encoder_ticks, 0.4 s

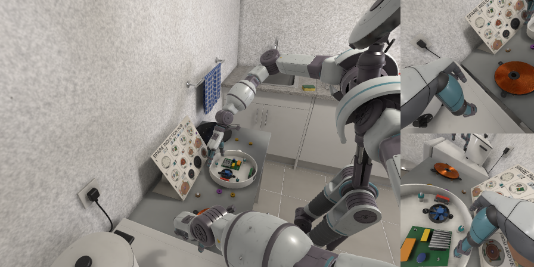R joints 96 41 -120 99 101 -20 -26, 611 -60 850, -3 6 -100, 33 94 4, 81, tips 23 -10 153, 21 128 153, 9 54 93. L joints 28 93 -44 115 71 -27 14, 522 501 955, 1 0 -100, -95 31 -1, 50, tips 21 -10 153, 21 -106 155, 8 -54 93. Torso joints 550. Base. Camera 301 879 1702, 33 -76 -56, -93 -37 -4
3138,2510,678,3175,3200,1824,1755,81,23,-10,153,21,128,153,9,54,93,2370,3110,1545,3353,2861,1736,2210,50,21,-10,153,21,-106,155,8,-54,93,550,0,0,2048

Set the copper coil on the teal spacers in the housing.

3142,2495,677,3173,3193,1818,1766,76,21,-5,153,22,124,154,9,54,93,2370,3110,1545,3352,2863,1737,2208,49,21,-10,153,21,-106,155,8,-54,92,550,0,0,2048
